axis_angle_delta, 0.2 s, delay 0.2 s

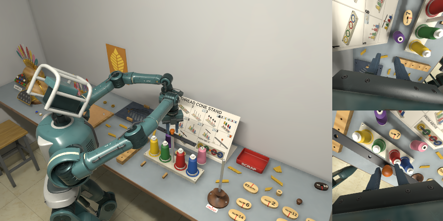R 559 6 263, 1 0 -100, 100 -7 1, 36. L 591 227 249, 2 2 -100, -75 -66 -3, 36. Base. Camera 262 -1091 1204, 19 79 -58, 97 -25 -2

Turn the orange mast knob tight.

right position: 0.0 0.0 0.0; rotation: -0.01 0.00 1.00 56.1
left position: 0.0 0.0 0.0
base: 0.0 0.0 0.0
